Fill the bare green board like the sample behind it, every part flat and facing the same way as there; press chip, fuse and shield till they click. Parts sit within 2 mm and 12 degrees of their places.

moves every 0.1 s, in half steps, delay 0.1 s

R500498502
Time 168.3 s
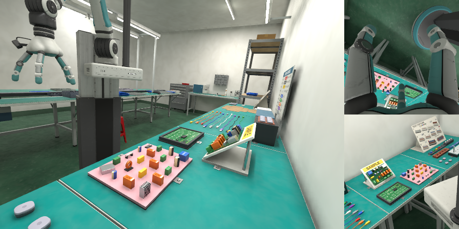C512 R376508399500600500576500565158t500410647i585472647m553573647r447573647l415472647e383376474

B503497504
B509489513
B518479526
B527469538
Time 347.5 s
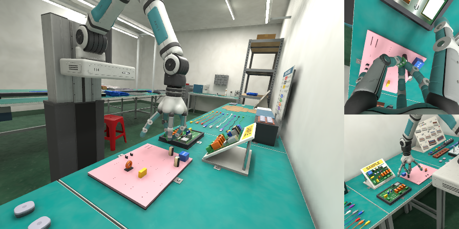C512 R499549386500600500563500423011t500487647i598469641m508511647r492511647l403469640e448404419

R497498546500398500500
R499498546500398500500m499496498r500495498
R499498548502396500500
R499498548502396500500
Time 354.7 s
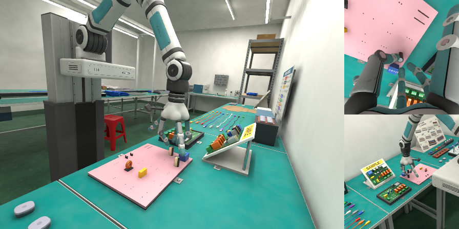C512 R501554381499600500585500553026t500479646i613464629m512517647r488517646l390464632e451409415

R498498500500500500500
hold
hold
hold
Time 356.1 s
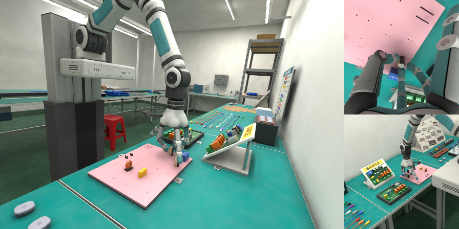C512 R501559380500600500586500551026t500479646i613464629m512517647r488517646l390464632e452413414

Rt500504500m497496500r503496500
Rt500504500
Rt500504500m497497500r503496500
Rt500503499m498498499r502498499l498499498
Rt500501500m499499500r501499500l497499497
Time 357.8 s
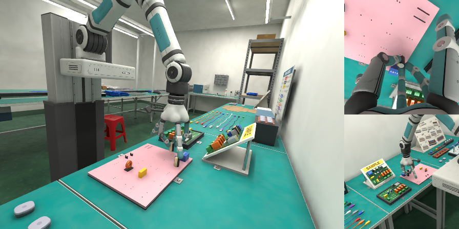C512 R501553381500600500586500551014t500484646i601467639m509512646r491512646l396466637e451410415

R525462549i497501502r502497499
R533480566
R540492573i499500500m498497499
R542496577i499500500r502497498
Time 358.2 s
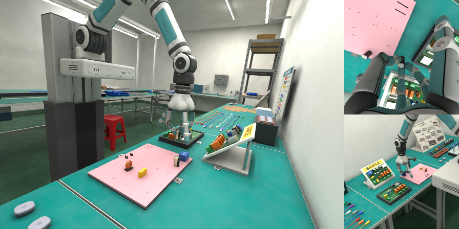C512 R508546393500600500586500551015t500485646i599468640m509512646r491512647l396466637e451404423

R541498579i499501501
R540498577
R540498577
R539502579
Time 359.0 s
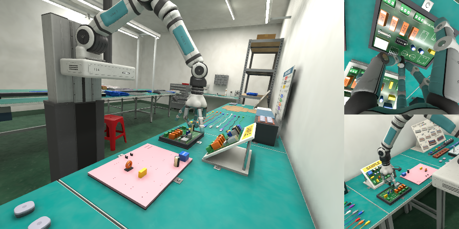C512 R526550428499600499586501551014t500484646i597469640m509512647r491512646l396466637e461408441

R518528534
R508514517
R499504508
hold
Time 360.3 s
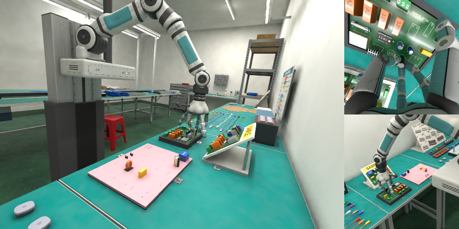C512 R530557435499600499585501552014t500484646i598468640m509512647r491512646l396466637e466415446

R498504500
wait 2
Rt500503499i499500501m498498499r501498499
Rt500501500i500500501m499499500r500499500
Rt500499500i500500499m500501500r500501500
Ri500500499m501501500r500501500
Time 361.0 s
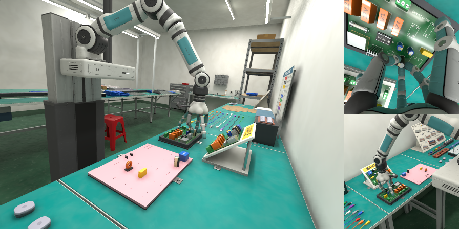C512 R531558435499600499585501552015t500484646i598468640m509512647r491512646l396466637e467416446

Rt500499500i500500499r499501500
Rt500499500i501500500m501501500r499501500
Rt500497500m501502500r498502500
Rm501502500
Rt500499500i505498496m502503500l496499497
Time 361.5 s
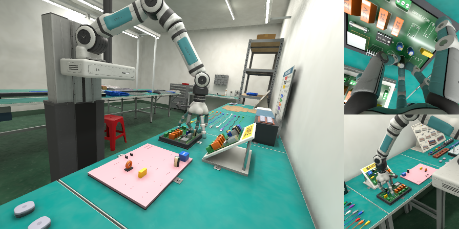C512 R531558435499600499585501552019t500482646i599468640m510514647r490514646l396466637e467416445

Rt500499500i510497493r499501500l495498496
Ri511496492l493498494
Ri509497493l496499496
Ri506498495l496499496
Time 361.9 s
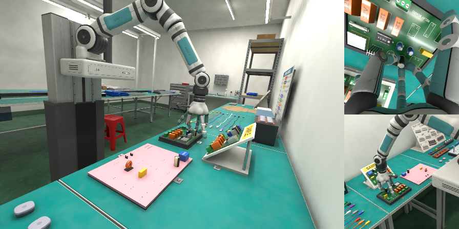C512 R530558435499600499585501552023t500480646i608465633m512516647r489515646l392465634e467416445

Rr500501500l496499496
Rl494498494
R498496500t500498500m501501500r499502500
R498486500t500495500m503504500r496505500l494498494
R496472498502502498500t500492500m505507500r495507500l496498496
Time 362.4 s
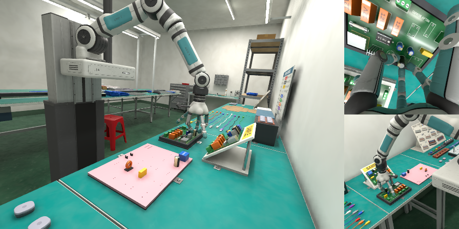C512 R531558435499600499585501552024t500480646i613464629m512516647r488516646l391465633e467416446

R493454487502508498500m504506500
R491444475500514500500l496499496
R485456454500526500500
R479474435500536500500
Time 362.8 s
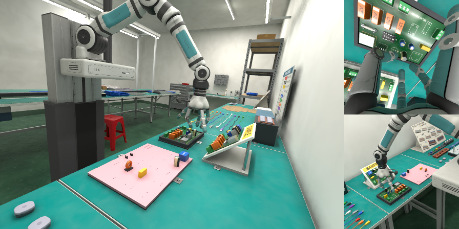C512 R530549432500600500588500547040t500472646i613464629m516522647r484523646l390464632e463410444

R475488419500540500500l498499498
R472494412500540500500
R472498412500540500500
R472498412500542500500l497499497
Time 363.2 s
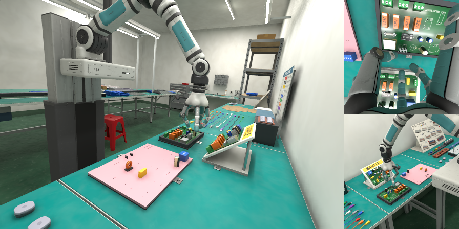C512 R525546416500600500598500519041t500472646i613464629m517523647r484523646l389464631e459407436

R472498410500542500500
R472500410498540500500
R472508410498540500500
R472518412500540500500
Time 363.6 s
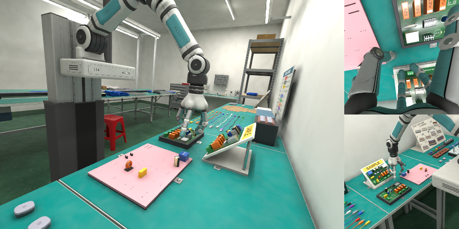C512 R519546396500600500599500488041t500472646i613464629m517523647r484523646l389464631e456409426

R475532419500540500500
R478542427498538500500
R482536448498530500500
R488524468500518500500
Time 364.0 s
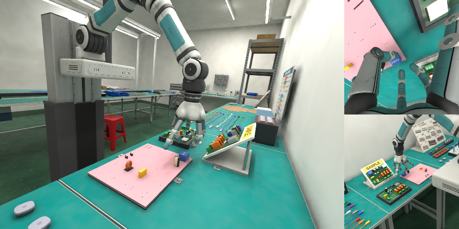C512 R514553378500600500591500458041t500472646i613464629m517523647r483523646l389464631e455416415

R493510487500508500500
hold
hold
hold
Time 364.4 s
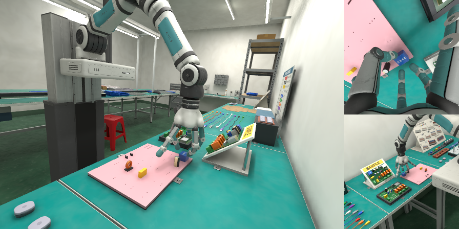C512 R513556374500600500587500450041t500472646i613464629m517523647r483523646l389464631e455419413

hold
R498508500
R498518500
R498520500
R500514500
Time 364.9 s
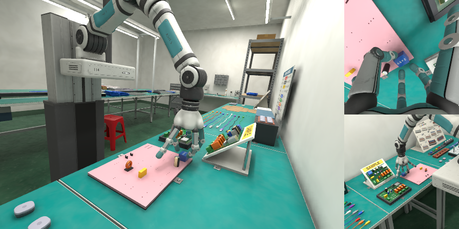C512 R513558374500600500587500450041t500472646i613464629m517523647r483523646l389464631e456420412

R500506500
hold
hold
Rt500501500m499498500r501499500l498499498
Rt500504500m497496500r502496500
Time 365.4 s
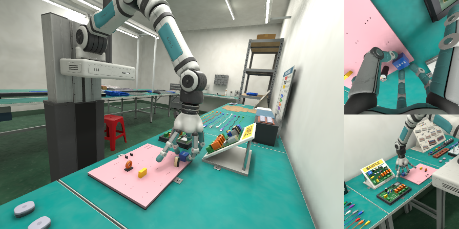C512 R513561374500600500587500451041t500472646i613464629m517523647r483523646l389464631e457422412

hold
Rt500504500m497495500r503496500l499500499
Rt500504500m497496500r503496500
Rt500501500m499498499r501499500
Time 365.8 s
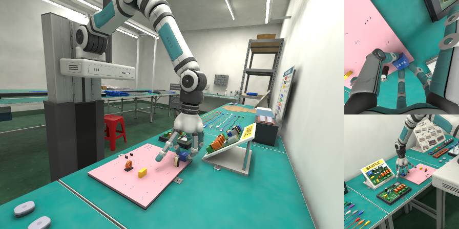C512 R513561374500600500587500450032t500476646i613464629m514519647r486519647l387463629e457422412

Rt500504498i497501503m497496497r502497498l501500501
Rt500506497i494502505m497495497r503496497l505501504
Rl507502506
Rt500506497i494502505l507502506
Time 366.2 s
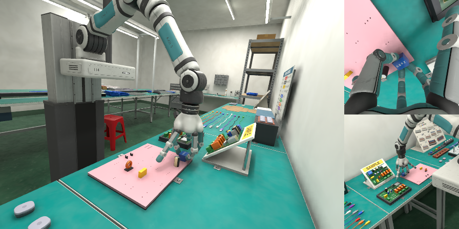C512 R513561374500600500587500450028t500477646i609465633m512517646r487518646l391464633e457422412

Ri494502505l506502505
Ri494502505l506502504
Ri494502504r501496499
R498496500i494502504m498495498
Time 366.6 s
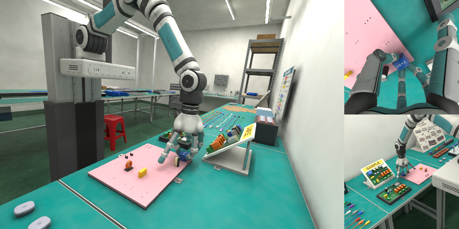C512 R513561374500600500587500450028t500477646i603467638m512518646r488518646l399467639e457422412

R498490500i494502504l505502503
R498482500i493502504l506502504
R498470500
R498462500i497501502l505502502
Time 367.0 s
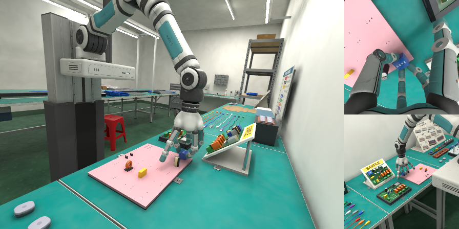C512 R513558374500600500587500451028t500477646i595469643m512517646r488518646l404469642e456421412

R496458500i497501501l502501501
R498456502
R503456512i499500500l503501501
R507460527i498501501l503501501
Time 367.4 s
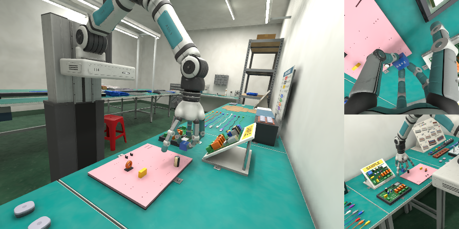C512 R513549374500600500587500450028t500477646i591471644m512517646r488518646l407470644e454415414

R514468552
R522476575
R526486592
R529494600
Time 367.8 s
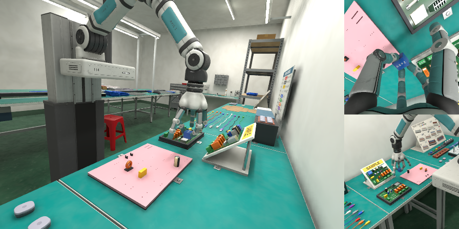C512 R517543387500600500587500450028t500477646i590471645m512517646r487518646l410471645e454409421

R529498602
R529498602
R531498600
R531500600
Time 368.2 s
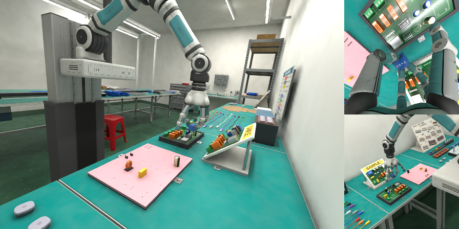C512 R524543410500600500587500450028t500477646i590471645m512517646r487518646l410471645e457407432

R529506600i499500500m499495498r500496498l501500501
R527510600
R526516593
R523520581
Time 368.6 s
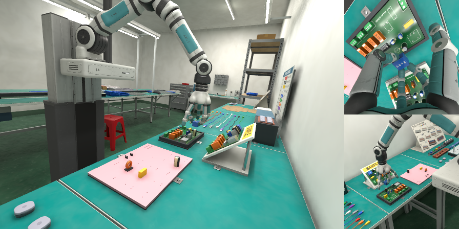C512 R531545433500600500587500450028t500477646i589471645m512517646r487517646l411471645e461408443

R516522558
R508522535
R502522514
R500522504
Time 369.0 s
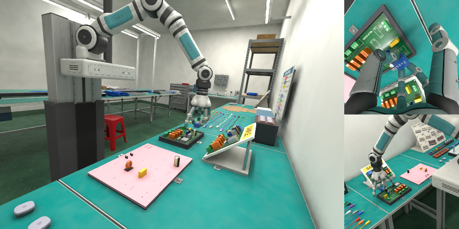C512 R535551444500600500587500450028t500477646i589471645m512517646r487517646l411471646e465412450

R498520500
R498518500
R496514498
R496508498t500506497m500494498
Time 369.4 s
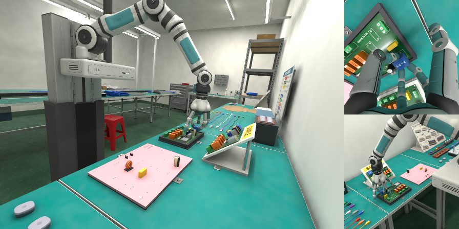C512 R535556444500600500587500450028t500477646i589471645m512517646r487517646l411471646e467416450

hold
R498498500
hold
hold
R498500500
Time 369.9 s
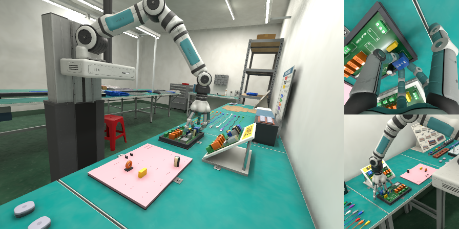C512 R535557444500600500587500450028t500477646i589471645m513517646r487517645l411471646e468417450

R498504500502502500500
R498504498
R498504498
R498502500
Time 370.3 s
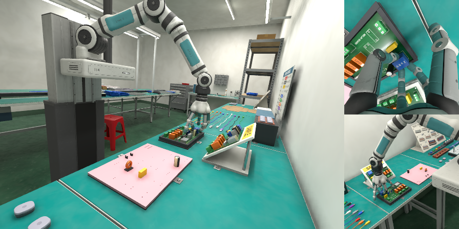C512 R535558444499600501586501450028t500477646i589471645m513517646r487517645l411471646e468418450

R498502500
R498502500
R496502500
R496500500
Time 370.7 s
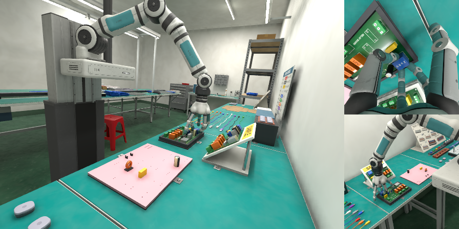C512 R535559444499600501586501450028t500477646i589471645m513517646r487517645l411471646e469419450

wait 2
Rt500504499m500498499r500498500
Rt500500501m499500500r500499500
Rt500499500m500501500r500501500
Rm501501500r499501500
R498500500t500499499
Rt500499500m502501500r498501500
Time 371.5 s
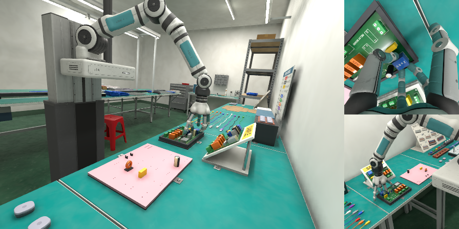C512 R535559444500600501586501450030t500476646i589471645m513518646r487518646l411471646e469419450

Rt500498500m502501500r498502500
hold
Ri504499498m501502500l496499498
Ri514495492m501503500r499501500l487496492
Rt500499500i516495491r499501500l485495491
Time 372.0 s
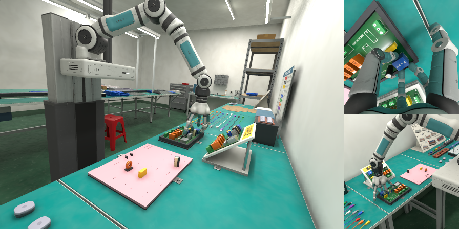C512 R535560444500600501586501450035t500474646i589471645m515519646r485520646l411471645e469419450

Ri513496492l485495491
Ri511496492r499501500l488496491
Ri509497493l491497493
Rr500501500l496499497
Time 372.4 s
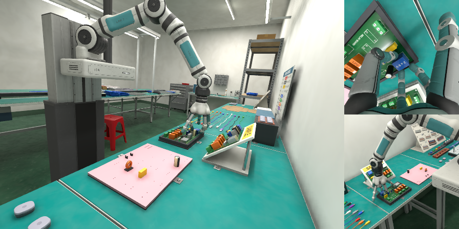C512 R535560444500600501586501450038t500473646i605466636m516522646r484521646l393465634e469419450

R498492498i504499497l496499496
R498480498498500498500r500501500l497499497
R495466493498504500500r500500501l497499497
R488450485498510500500
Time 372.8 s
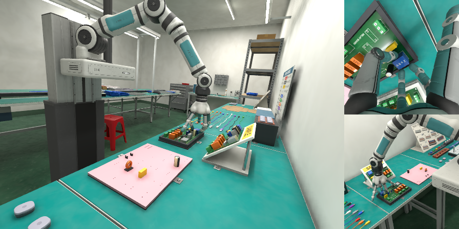C512 R535558444500600501586500450038t500473646i612464630m516522646r484522646l390464632e468418450

R476452463500520500500
R465468438500532500500l497499497
R455486418500540500500
R448494410500542500500
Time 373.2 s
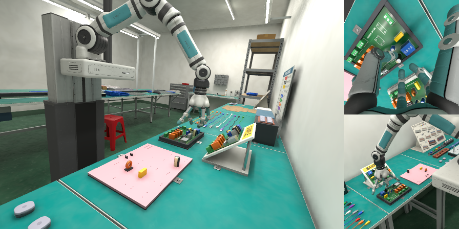C512 R530549436500600500578500437038t500473646i612464629m516522646r484522647l389464631e463410446

R444496405500542500500
R444498405500542500500
R445498403500542500500
R447498403500540500500
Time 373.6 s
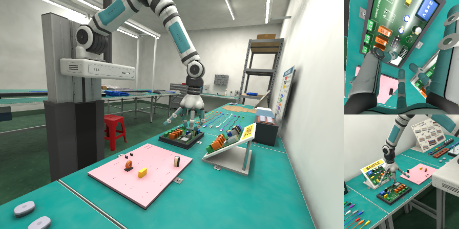C512 R519549415500600500553500415038t500473646i613464629m516522646r484522647l388464630e458406435

R445498403500540502500
R444498405498542502500
R444498405498542500500
R445498403500542500500
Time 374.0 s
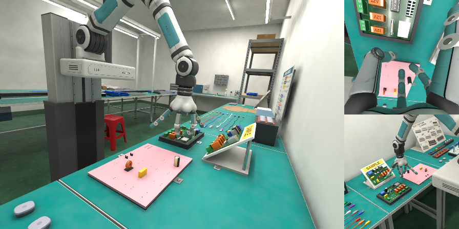C512 R507548394500600500524500403038t500473646i613464629m516522646r484522647l388464630e452405423

R447498403500542500500
R447500403498542500500
R444502405498542502500
R444506405500542500500
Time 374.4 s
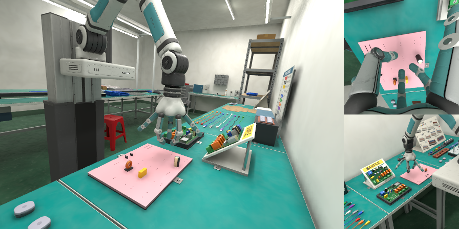C512 R496549372500600500491500400038t500473646i613464629m516522646r484522647l388464630e446406412

R448518408500540500500
R451534414498540500500
R461536433498534500500
R475528457498524500500
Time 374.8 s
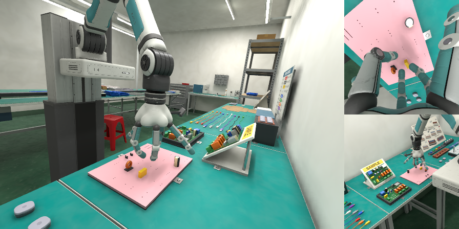C512 R484553352500600501460501408038t500473646i613464629m516522646r484522647l388464630e440413401

R486516478498514500500
R495506493
hold
R500498502
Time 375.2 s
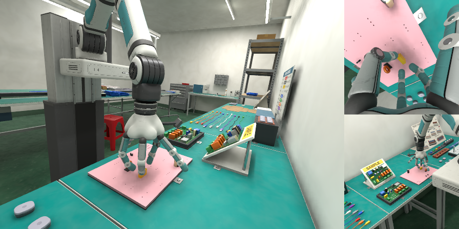C512 R481558345500600500449500414038t500473646i613464629m516522646r484522647l388464630e439417396

hold
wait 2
R500498504
hold
hold
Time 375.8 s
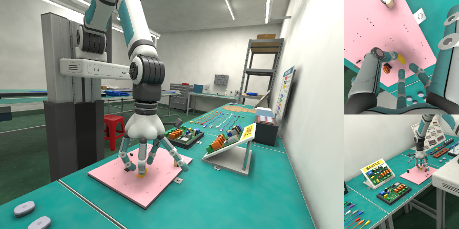C512 R481558346500600500449500414038t500473646i613464629m516522646r484522647l388464630e439417397

hold
R498508500
R498518500500498500500
R498518502
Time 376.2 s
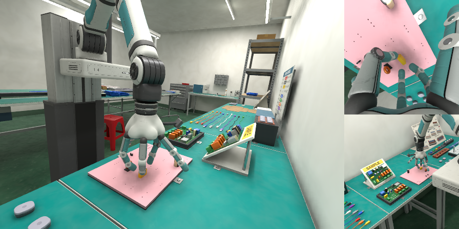C512 R481558346500600500449500414038t500473646i613464629m516522646r484522647l388464630e439417396

R498514502
hold
hold
hold
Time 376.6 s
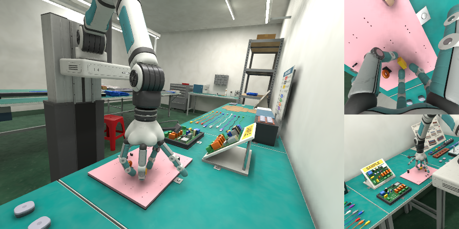C512 R481562346500600500450500413038t500473646i613464629m516522646r484522647l388464630e440420396

hold
Rt500502500m498498500r502497499l499500499
Rt500504500m497496500r503495499
Rr503496500
Rt500504500m497496500r503496500l498499498
Rt500504500m498497500
